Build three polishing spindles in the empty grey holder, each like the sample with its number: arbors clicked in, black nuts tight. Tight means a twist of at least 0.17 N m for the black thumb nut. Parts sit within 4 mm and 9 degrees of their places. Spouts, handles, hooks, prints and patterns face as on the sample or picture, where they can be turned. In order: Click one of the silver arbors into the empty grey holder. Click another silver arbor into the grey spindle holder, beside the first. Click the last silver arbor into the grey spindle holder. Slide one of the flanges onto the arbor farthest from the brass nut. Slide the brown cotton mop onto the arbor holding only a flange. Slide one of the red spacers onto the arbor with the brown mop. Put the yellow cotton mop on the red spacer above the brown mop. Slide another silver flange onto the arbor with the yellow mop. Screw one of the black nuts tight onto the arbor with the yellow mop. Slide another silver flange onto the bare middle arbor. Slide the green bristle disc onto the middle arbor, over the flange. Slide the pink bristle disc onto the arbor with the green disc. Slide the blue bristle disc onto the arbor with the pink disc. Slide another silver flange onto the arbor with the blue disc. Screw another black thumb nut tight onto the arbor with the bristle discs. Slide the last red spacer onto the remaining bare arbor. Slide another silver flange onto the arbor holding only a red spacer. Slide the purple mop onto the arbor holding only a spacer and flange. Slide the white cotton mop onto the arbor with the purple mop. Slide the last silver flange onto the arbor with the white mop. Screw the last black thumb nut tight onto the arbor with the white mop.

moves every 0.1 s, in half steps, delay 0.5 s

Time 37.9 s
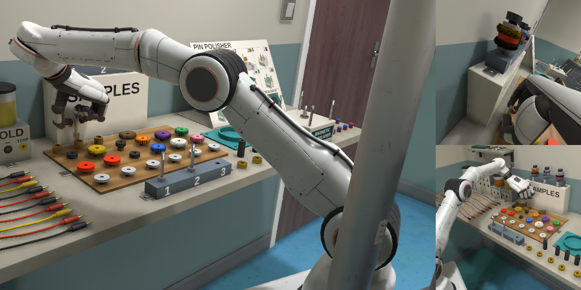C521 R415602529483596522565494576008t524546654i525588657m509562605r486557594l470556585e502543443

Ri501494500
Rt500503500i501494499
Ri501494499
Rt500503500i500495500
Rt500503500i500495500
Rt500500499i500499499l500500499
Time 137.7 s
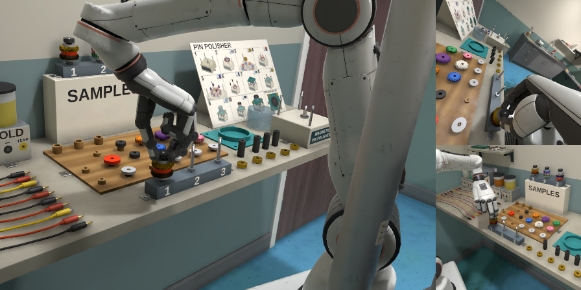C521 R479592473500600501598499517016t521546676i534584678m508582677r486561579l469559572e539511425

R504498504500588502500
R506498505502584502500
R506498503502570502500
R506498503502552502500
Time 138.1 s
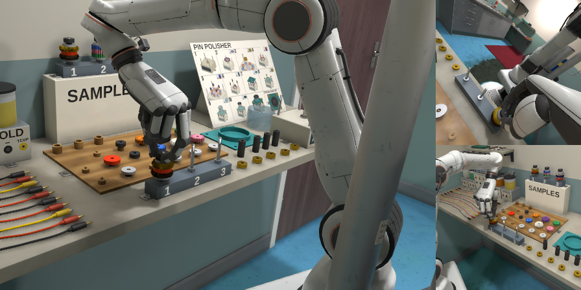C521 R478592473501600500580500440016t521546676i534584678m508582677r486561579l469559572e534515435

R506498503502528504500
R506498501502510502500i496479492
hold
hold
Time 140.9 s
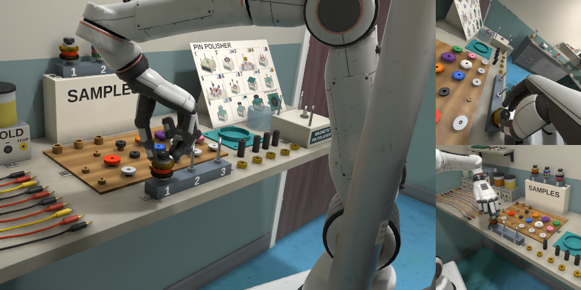C521 R479592474500600499580500560030t521541677i534592679m509592678r486557592l470555584e551506418

R502498500500404504500
R502496500499424506500
R502496500499442506500
R500498500500450504500
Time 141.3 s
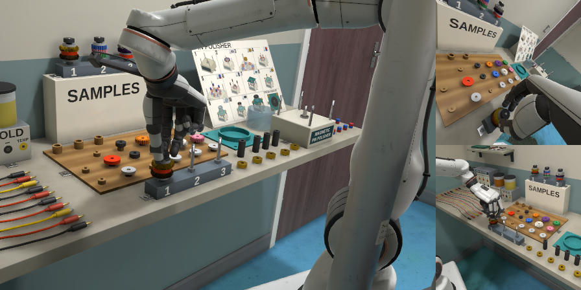C521 R479592474502600499511501599030t521541677i534592679m509592678r486557593l470555585e575504411

R500498500500450504500
R502498502500454504500
R502498502500456504500
R500498502500458504500
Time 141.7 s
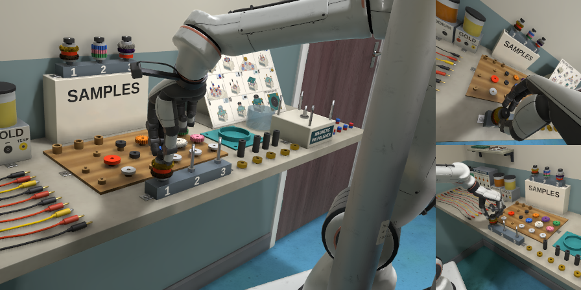C521 R479592474502600499453501588030t521541677i534592679m509592678r486557593l470555585e589507403

R500496502498458504500
R500496502498458504500
R500498502498458502500
R500500500498454502500
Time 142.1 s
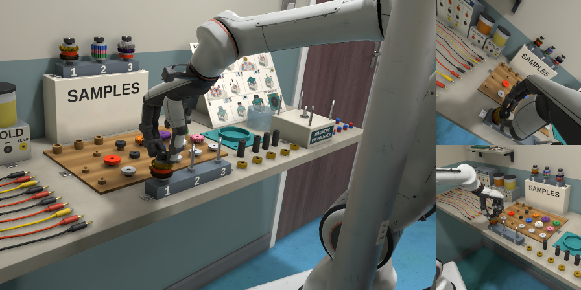C521 R479592474502600500424501565030t521541677i534592679m509592678r486557593l470555585e589508399

R500498500498452502500
R500498502498454502500
R498498502498450502500
R500498500496440502500
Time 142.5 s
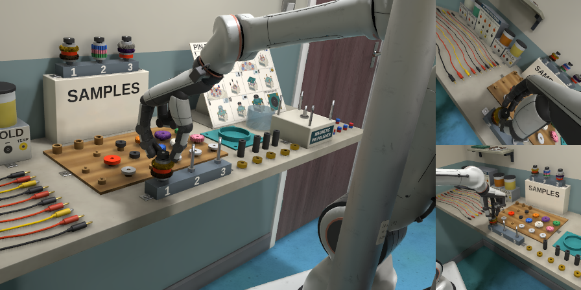C521 R479592475501600501407501538030t521541677i534592679m509592678r486557593l470555585e585507398

R500498500496434502500
R500500502498428500500
R500500500498420500500
R500498500496412500500
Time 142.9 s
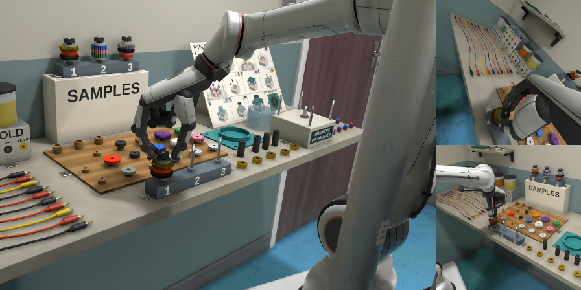C521 R478592475501600501400501501030t521541677i534592679m509592678r486557593l470555585e578505403

R500500500496408498500
R500500500496404498500
R500500500496416498500
R500500500498436496500
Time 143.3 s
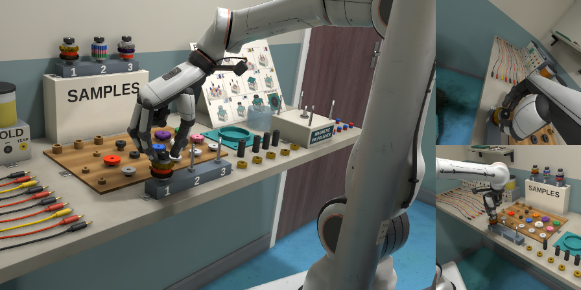C521 R478591474499600502414500448030t521541677i534592679m509592678r486557593l470555585e566504416

R500500498498460496500
hold
hold
hold
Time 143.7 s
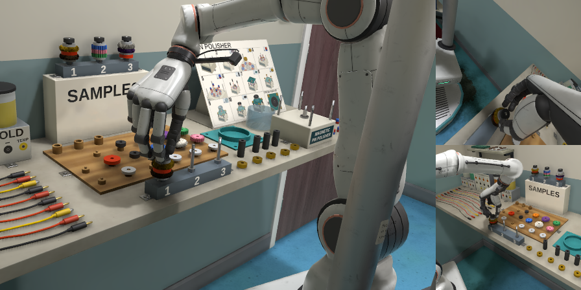C521 R478591474498600501466500406030t521541677i534592679m509592678r486557593l470555585e553508431

hold
hold
R504498498
hold
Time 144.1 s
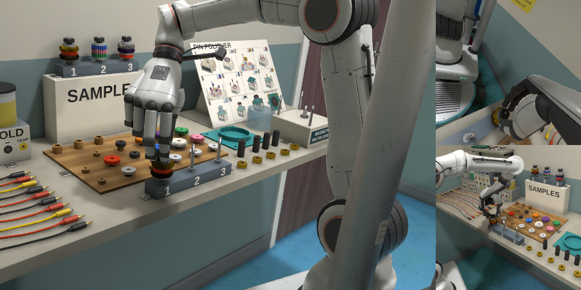C521 R478591474500600500484500401030t521541677i534592679m509592678r486557593l470555585e548510434

hold
R504498500500506500500t500502500i500497500m500499500
R502498500500512500500t500506500i500493500m500495500
R502498500500514500500
R502498498500514500500t500505500i500493499m500495500
R504498498500518500500t500500499i500498499m500495500
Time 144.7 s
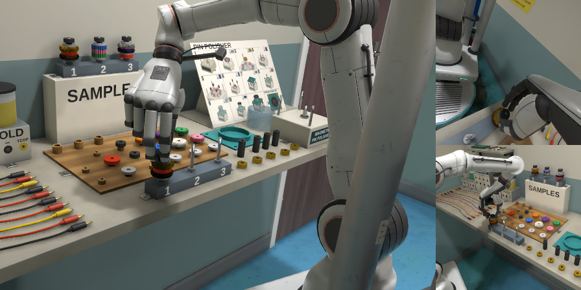C521 R478591474500600500483500401030t521541677i534592679m509592678r486557593l470555585e548510434

R502500498502526502500m500495500
R502500500502544502500m500495500
R504498500500560500500t501510498i499496499m500498499
R504498500500576500500t503524494i498489497m499492496r500501497l500501497
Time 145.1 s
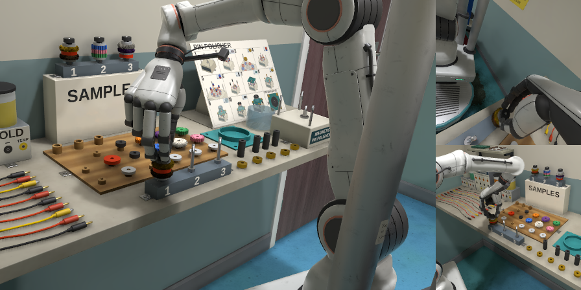C521 R478591474501600500475500403022t521544677i534586679m509587678r486557593l470555585e550509433

R504498500502590502500t504536488i497483494m499485492r500500496l501500496
R506498501504592502500t506537486i496482493m499482491r500500496l501501496
R506498499504584502500t506537486i496481493r500500496l501501496
R504498498504580502500t508536486m499481490r500500496
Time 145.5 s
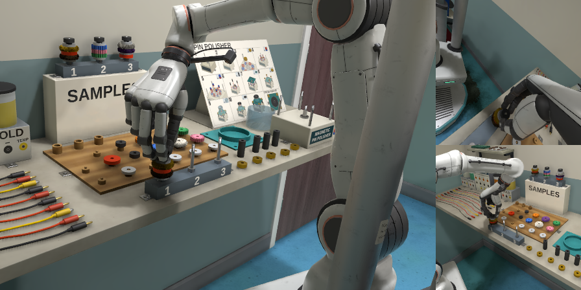C521 R478592474501600500450500413021t520543676i534585678m509584679r486557593l470555585e556507428

R504498498504568500500r500501496l501501497
R504498500504560500500m498480490r500501496l500501497
R504500500502554500500
R504500498502554498500t509536486r499501496l500501497
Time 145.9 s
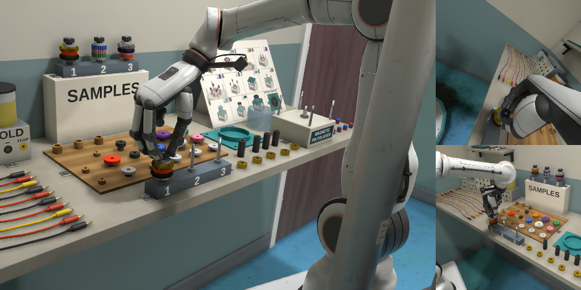C521 R478592475501600499408501460017t518546676i534584678m509585678r486557589l470556580e569504412

R504500498502550498500
R504500498502546498500l500501497
R504500498502544498500r500502498
R502500498502544498500
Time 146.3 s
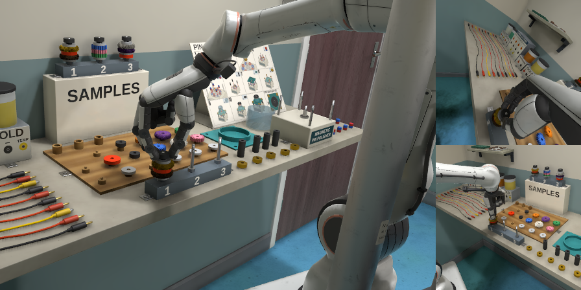C521 R478592475500600499400500509016t518547676i534584678m509585678r486558584l470558576e580506401

R502500498502542498500
R504500498502544498500
R504500498500544498500
R502500500500546498500
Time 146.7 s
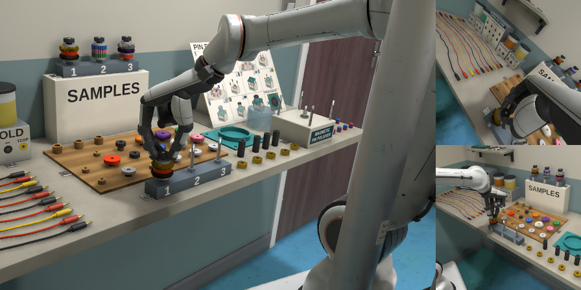C521 R479592475500600499411500545016t519547676i534584678m508584678r486559581l469559573e587507397

R502500500500546496500
R502500500500548496500
R502500500500558496500
R504498500500574496500
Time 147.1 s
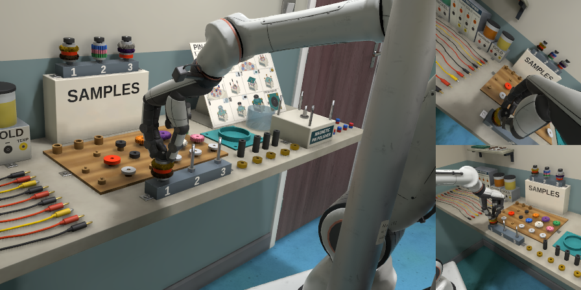C521 R479592474499600500430499572016t519547676i534584678m508584678r486560580l469559572e591508399

R504498500500584498500
R502498500500594498500
R502498500498602496500
R502498500498608496500
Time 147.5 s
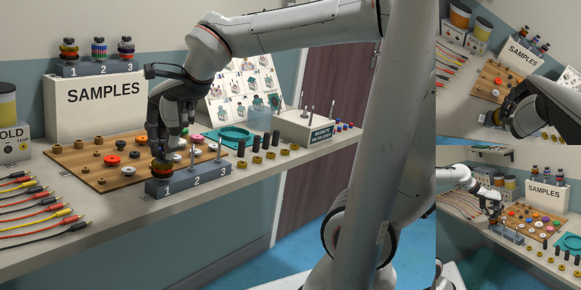C521 R479592474499600500460500592016t519547676i534584678m508584678r486560580l469559572e588507404

R504498500496610498500
R504498500496612498500t510536486r499501499
R502498500496612498500
R502498498498612500500
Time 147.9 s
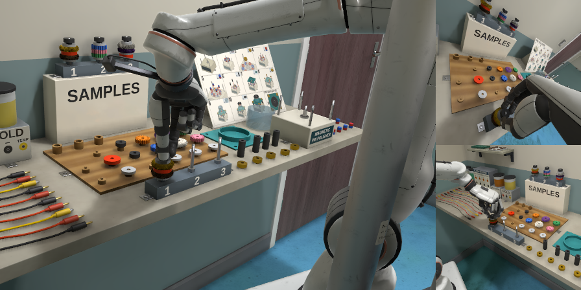C521 R479591474498600501526499597016t518546676i534584678m508584678r486560580l469559572e569504412

R504498500498614500500t514537486
R502498500496612502500
R502498498496610504500
R502498498498606504500t520536486m500479489
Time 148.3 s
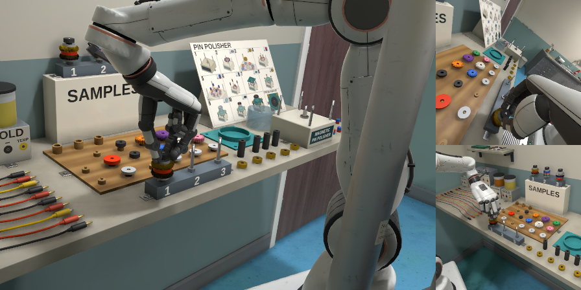C521 R479592474500600501588499548015t516546676i534583678m508583678r486560579l469559572e545508421

R502498496498596504500
R500496496498576504500t524536486m499477488
R498496496498548504500
R502498498500496500500t526536486i496488495m496475487
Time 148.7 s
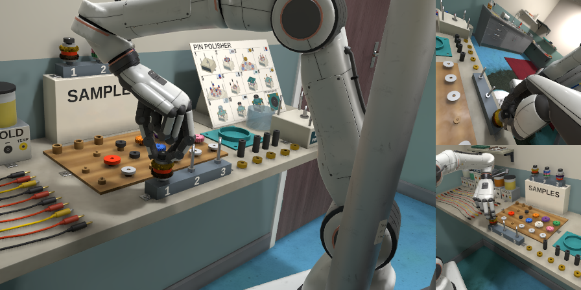C521 R478592474501600502594500466015t512547675i534580677m508585678r485561579l469559572e534514432

hold
Rt528537486
hold
hold
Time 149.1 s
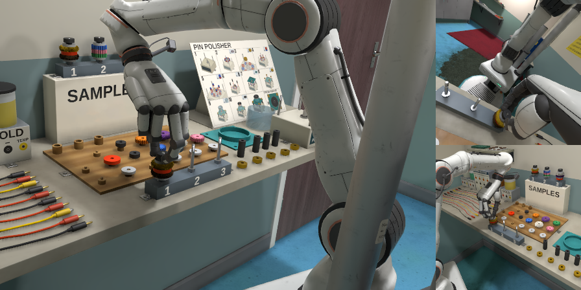C521 R479592475503600501557499418013t509548675i534578677m512587679r485561579l469559572e536515437

R502498498500518504500
R502498498502536504500t526538485i496486494
R502498498502544504500
R502498500500544504500
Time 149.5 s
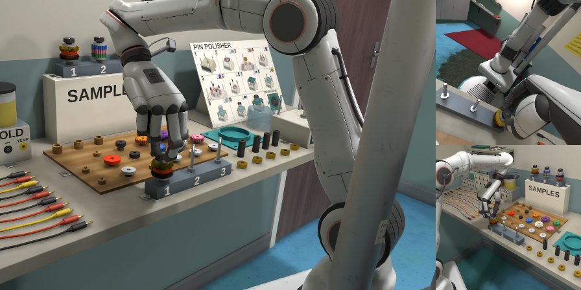C521 R479592475504600501562499422014t512547675i534579677m509586679r485561579l469559572e535515437

R502498500500544504500
R500498500502544504500
R500498500502538504500
R500498500502528504500
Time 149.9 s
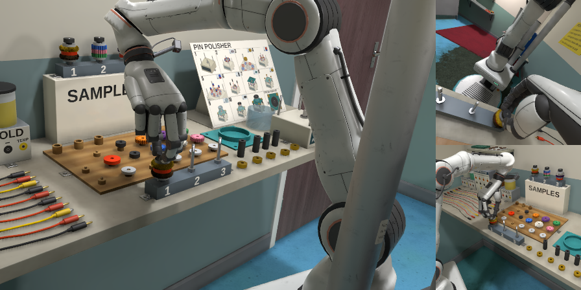C521 R479592474504600502549500413015t514547676i533579677m509587679r485561579l469559572e537514437

R500498500502516504500m498474486
hold
R500498502
hold
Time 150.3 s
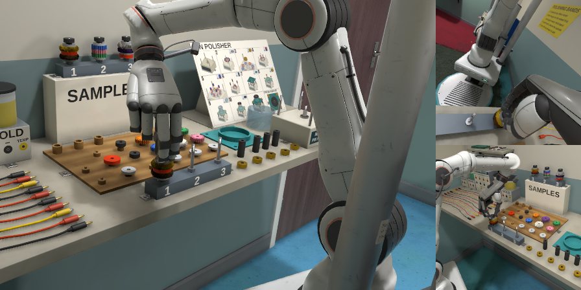C521 R479592474504600501521500402015t514547676i533579677m509587679r485561579l469559572e541513438

Rt517531489i497489495m498479489
R500498500502500502500t508512497i499496498m499492496
R500498500502494502500t500499500i500501500m501500500
R500498500502484502500t500499500i500501500m501502500
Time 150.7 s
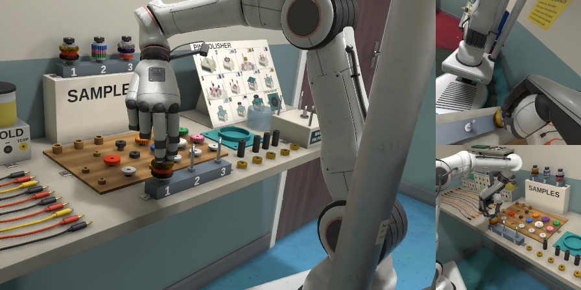C521 R479592474504600500513500401015t514547676i533579677m509586679r485561579l469559572e542512437

R500498500502474502500t501498500i500502500m501502500
R500498500500460502500t501498500i500502500m500503500
R500496498498444502500t502496500i500506500m500505500r500499501l500499501
R502496498498428500500t505491501i500514501m500510500r500500505l501498505
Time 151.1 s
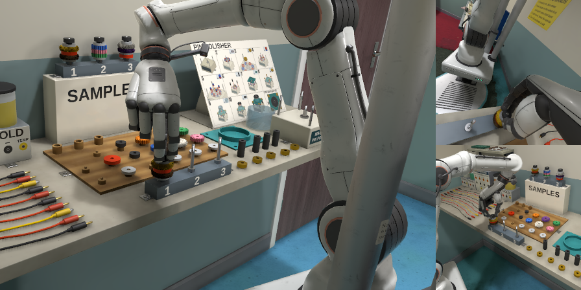C521 R479592474503600500514500401016t513546676i534580677m508586678r485561579l469559572e542513437

R502496498498418500500t506493501m500506500r500498505l500498504
R502498500498410500500t505497501i500507501r500497509l501498507
R502496500498398498500r500499506
R504496500498390498500t501501500r500500505l501500504
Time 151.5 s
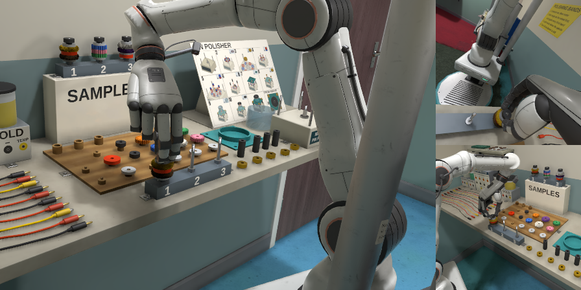C521 R479592474502600501538500407022t514543676i534583677m509589678r485561579l469559572e538514437

R504496500498388498500r500500503l501500502
R504494500498388498500r500500503l501500502
R504494500498386498500t501500500r500500503l500500502
R504494500498388498500r500499502l500500502
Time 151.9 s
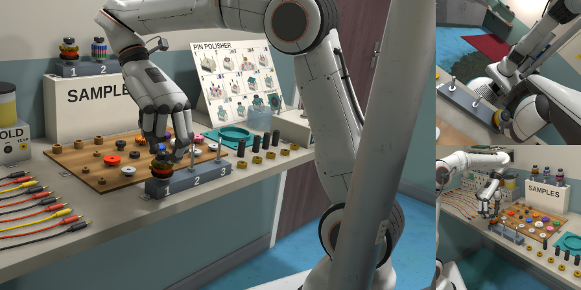C521 R479591474501600501585499447039t520536677i534596678m509596678r486557588l469556579e534514432

R504494500498388498500
R502494502498390500500l501499501
R502496500498396500500
R502496500498408500500
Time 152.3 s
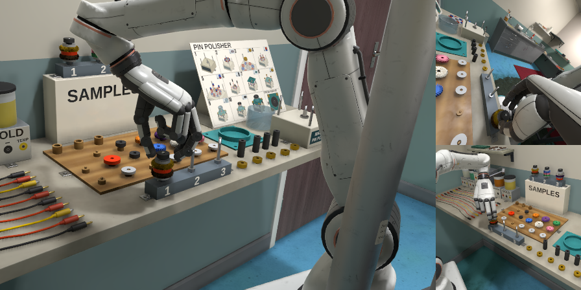C521 R479591474502600501596498527038t521537677i534595678m509596678r486558592l469556582e544508421

R502496498498428502500
R502496500500450502500
R502496500500476502500
hold
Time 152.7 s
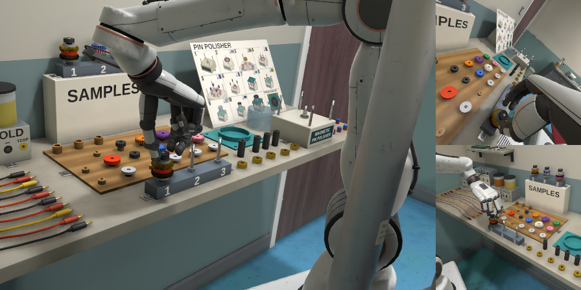C521 R480590475503600501546498589038t521537677i534595678m509596678r486557594l469556584e566504413

hold
hold
hold
hold
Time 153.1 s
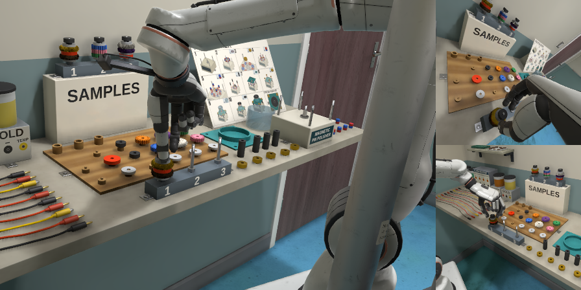C521 R480590475503600501501499600038t521537677i534595678m509596678r486557594l470555584e579505409

R502500502
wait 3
R500486502
R496474504
R475478516500506502500
